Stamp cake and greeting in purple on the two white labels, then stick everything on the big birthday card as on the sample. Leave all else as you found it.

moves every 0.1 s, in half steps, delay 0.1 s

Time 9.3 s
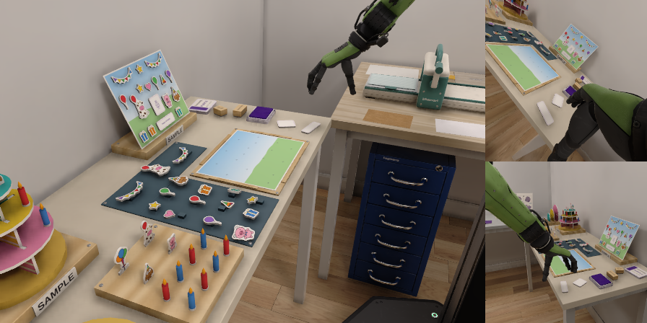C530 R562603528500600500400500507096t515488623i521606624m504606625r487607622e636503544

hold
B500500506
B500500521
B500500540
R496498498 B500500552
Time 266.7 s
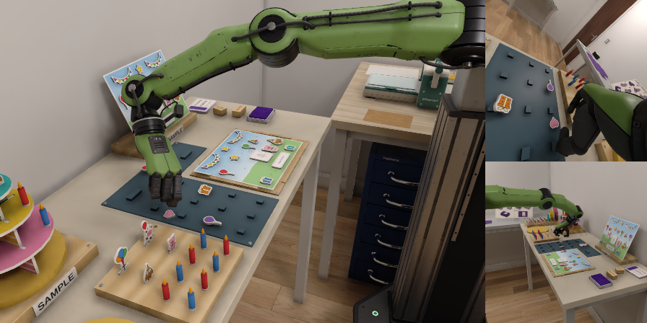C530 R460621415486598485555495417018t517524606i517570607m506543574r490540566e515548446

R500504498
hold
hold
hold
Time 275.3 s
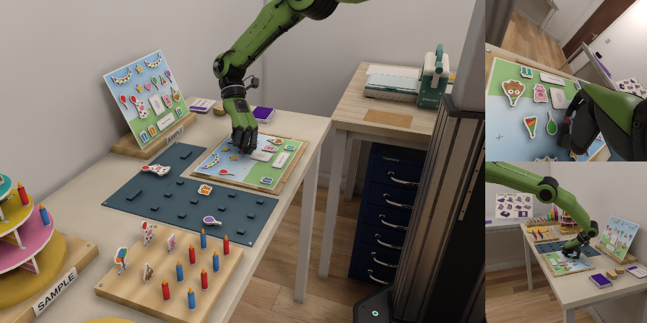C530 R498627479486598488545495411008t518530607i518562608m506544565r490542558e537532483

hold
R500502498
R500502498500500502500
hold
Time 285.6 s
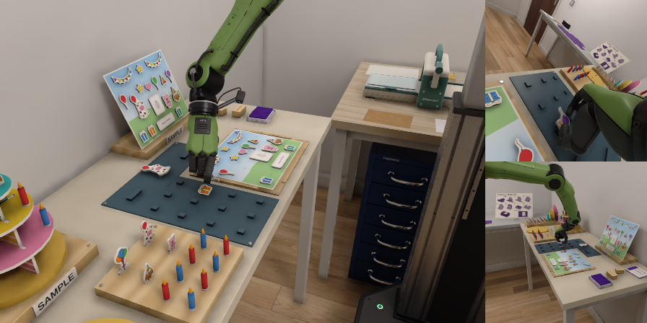C530 R479621437493600496503496400008t518530607i518562608m507545565r490542558e524520478

R506498557500490496500
R513498584499486494500
R519496601499486494500
R524496607498486496500
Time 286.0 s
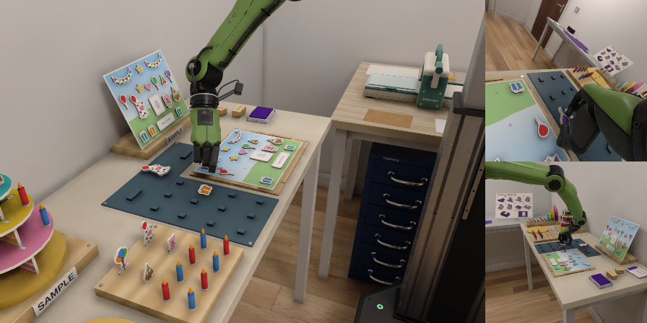C530 R481620450496600495511495401008t518530607i518562608m507545565r490542558e526521480

R530498608498486500500
R536498607498488500500
R540496607498490502500t499502499i501494497
R545498604496492504500
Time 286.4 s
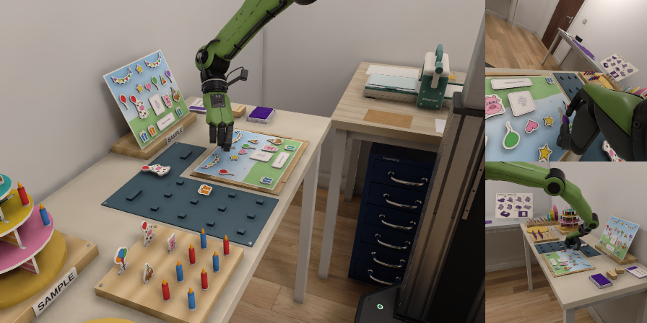C530 R488620473497600493520493402008t518530607i518562608m507545565r490542558e531524487

R549502600495492506500
R554506597497494508500
R556508589497496508500
R550510572497498508500
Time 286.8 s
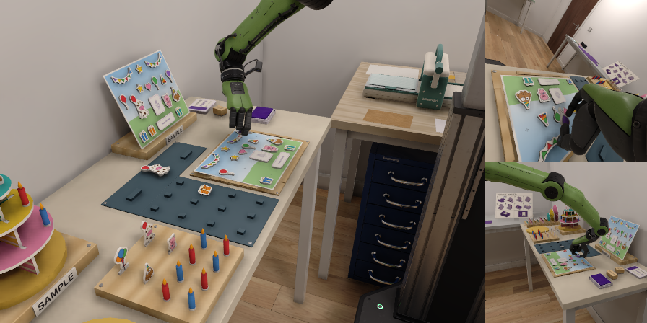C530 R499621494493599489525491404008t517530607i518561608m507545565r490542558e538528495

R538508553499498506500
R521504527
R507502509
R500500500500500500500
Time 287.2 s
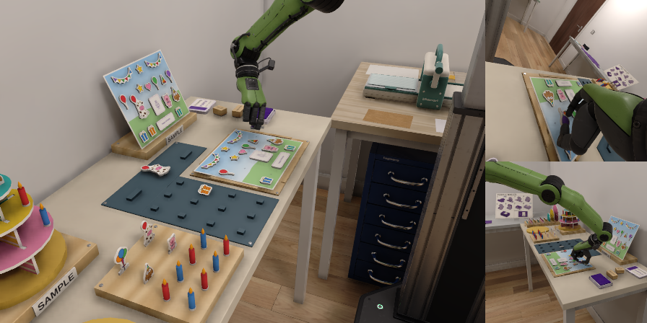C530 R505622503490599488526491404008t517530607i518561608m507545565r490542558e544531499

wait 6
R500500500
hold
hold
R500512500502504502500
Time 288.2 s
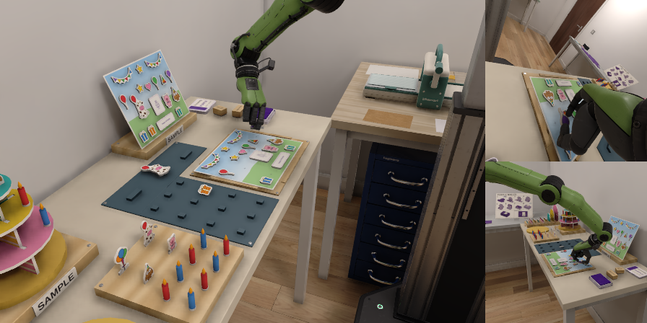C530 R505622503489599488526491404008t517530607i518561608m507545565r490542558e545531500

R500522498504506504500
R502524498504506504500
R500520500504504504500
R500516500504502504500
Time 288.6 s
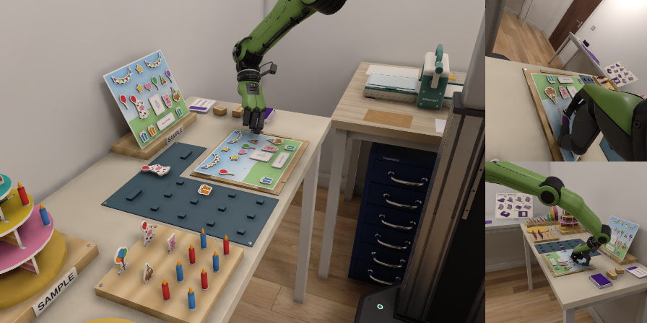C530 R505625503487599490523494403008t517530607i518561608m507545565r490542558e546532500

R500512500502502504500
hold
R502504500
hold
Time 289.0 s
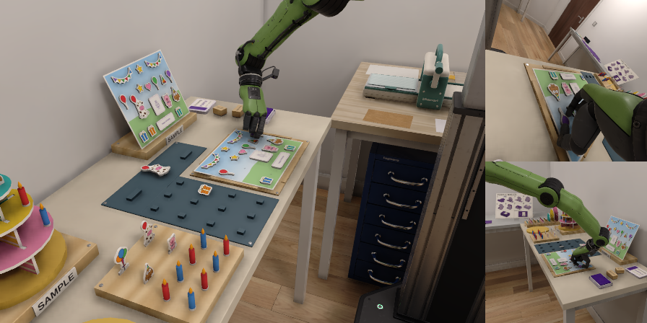C530 R505628503484598492522496402008t517530607i518561608m507545565r490542558e547533500

R500502498502500500500
R500502500
R500504500
hold
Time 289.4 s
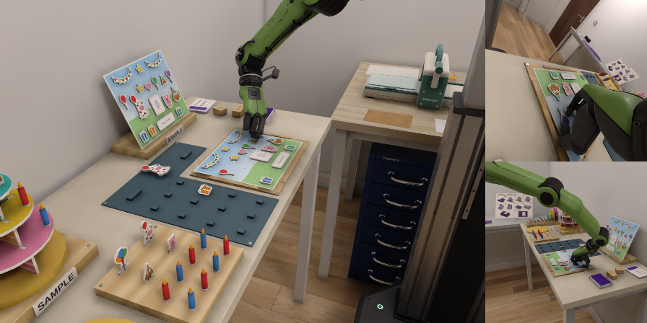C530 R505628503484598493522497402008t517530607i518561608m507545565r490542558e546533500

hold
R500502500i500496499
R498500500500500500500t500501500i500498500
R498496502t500499500i500501500
R500492502500498498500t500497501i500502500
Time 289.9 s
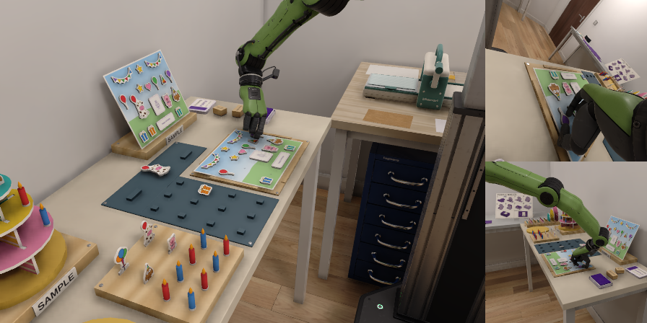C530 R505628503484598493522497402008t517530607i518562608m507545565r490542558e546533500

R500490504t500496501i500504499
R499490508502500498500t500498500m500499504r500499503
R496494518510502499500t500500499m500500506r500499505
R493500523514502502500i499501500m500500506r500499506
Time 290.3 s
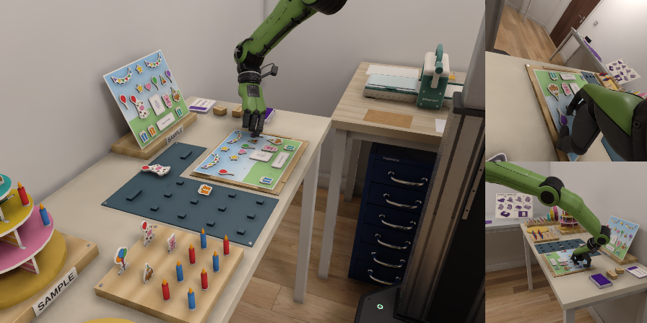C530 R505627505485599494522498403013t517527607i518565607m507544567r490541559e546532500

R496504516510500503500m500499505r500499505
R499506506504500502500m500499504
R500506502
R500504500r500500501
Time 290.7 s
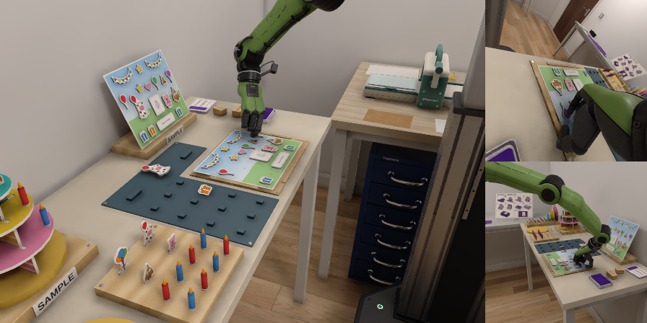C530 R504628508484599500522504402012t517528607i517566607m507543573r490540565e545531501

R500502500502502500500
R500502500502502502500
R500504500
R500504500i500501501
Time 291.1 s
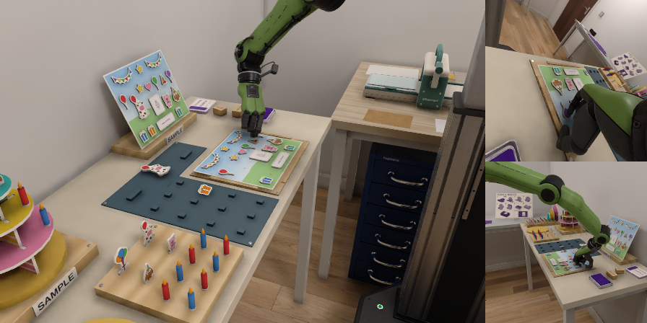C530 R504628508483599501521504402012t517528607i518566607m507543574r490540566e546531501

R500504500
R500506500
Ri499501502
hold
Ri499502503
hold
R500504502i499502503
R500494500500498498500
R498484500496498496500i499503503
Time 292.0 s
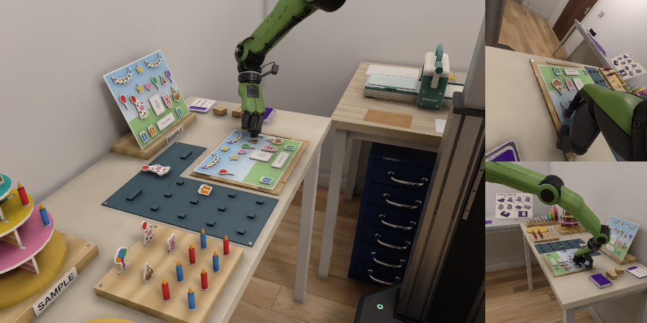C530 R504628508483599501521504402012t517528607i518565607m507543574r490540566e546531501

R494472497495498493500
R489464493495498491500i500499499
R466460476495506489500
R440460457497516490500i500498498
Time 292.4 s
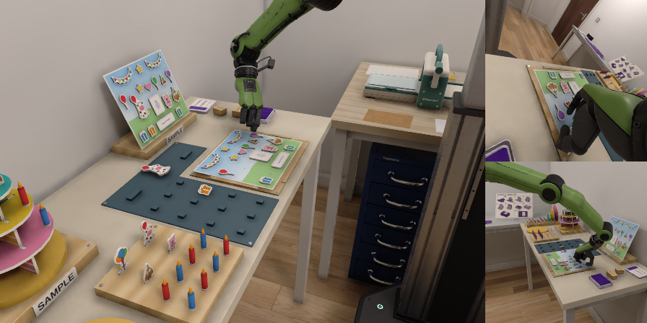C530 R503623507488599497522500403013t517528607i517568610m507544574r490540566e544530500

R420458443497522490500i500499499
R414456438499524490500
R417454436499526492500
R421452437499526492500
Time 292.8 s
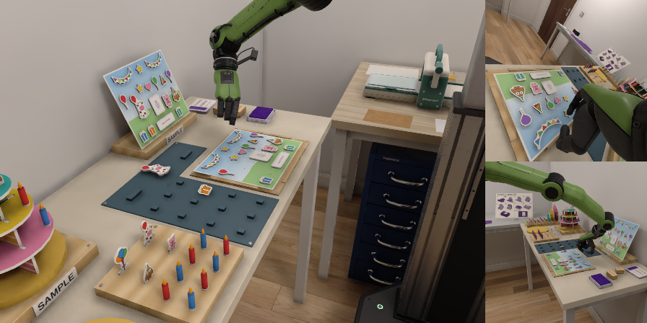C530 R488614497495600497508497400012t517528607i517566608m507544574r490540566e536528493

R421450435499528494500
R423448435499528494500
R425446435499528494500
R427444435498528496500
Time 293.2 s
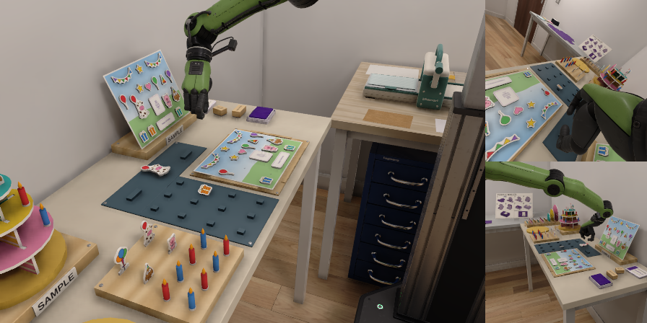C530 R471603483500600497488497401012t517528607i517566608m507544574r490540566e529525484

R429442434500528496500
R431442434500528496500
R433440432498528498500
R439442437498528498500
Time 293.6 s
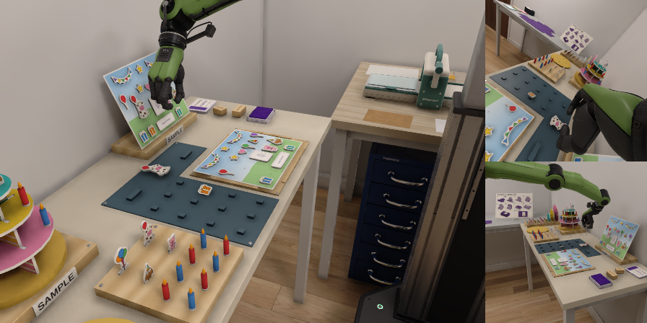C530 R456591469504600496468498405012t517528607i517566608m507544574r490540566e523519476

R449450448500524498500
R464462460500518500500
R480480478
hold
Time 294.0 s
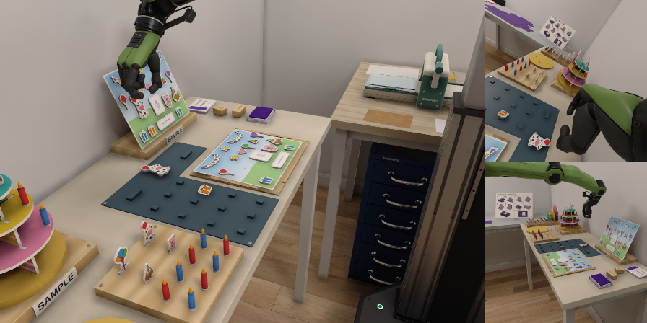C530 R445581458504600495452498412012t517528607i517566608m507544574r490540566e519513470

R500500500
hold
hold
R502506500500502500500e500508500
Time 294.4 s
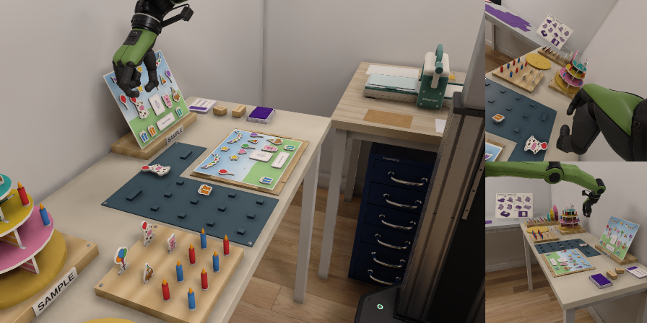C530 R444580457504600495451497413012t517528607i517566608m507544574r490540566e519513469

R502518500e500518500
R500530500e500532500
R500540500e500542500
R500550500e502546502
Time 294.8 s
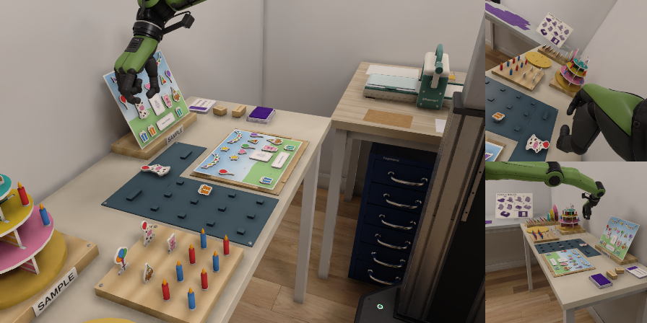C530 R444585457504600495451497413012t517528607i517566608m507544574r490540566e519516470

R500552500e502546502
R500550500e500546502
R500544500e500546500
R500546500e500546500
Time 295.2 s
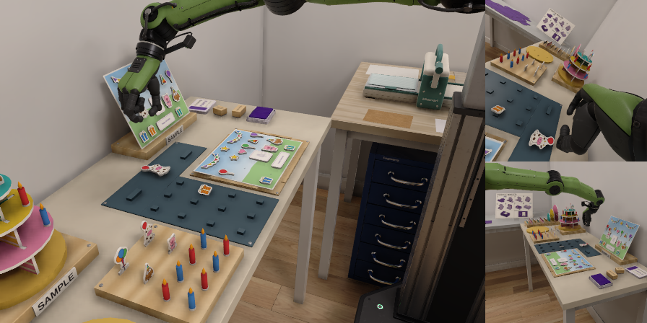C530 R444596457504600495451497413012t517528607i517566608m507544574r490540566e519526470

R500546500e500546500
R500546500e500546500
R500544500e500544500
R500544498e500544500
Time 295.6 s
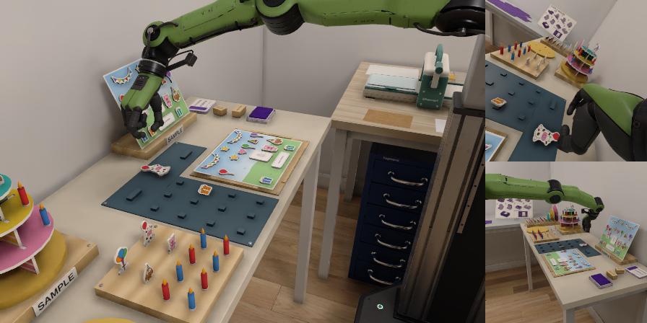C530 R444606457504600495451497413012t517528607i517566608m507544574r490540566e519536470

R500544498e500544500
R500544500e500544500
R500544500e500544500
R500542500e500544500
